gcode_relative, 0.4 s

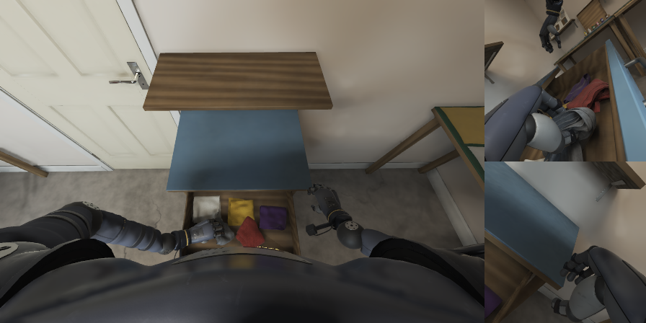R 328 -276 882, 25 2 -97, 96 9 25, 36, tips 15 21 125, 21 73 125, 4 72 125, -13 73 122, -28 75 109. L 222 96 743, 17 -49 -86, -29 81 -51, 10, tips 19 -31 125, 21 -57 127, 4 -54 126, -13 -48 122, -27 -49 109. Base. Head 0 62. Camera 114 0 1601, 47 0 -88, 0 -100 0

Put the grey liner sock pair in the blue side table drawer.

T1 G91 G1 X0.0 Y0.0 Z0.0 A0.0 B0.0 C0.0 S36.9
T2 G91 G1 X-10.9 Y4.9 Z-12.8 A1.6 B0.3 C-0.7 S0.3
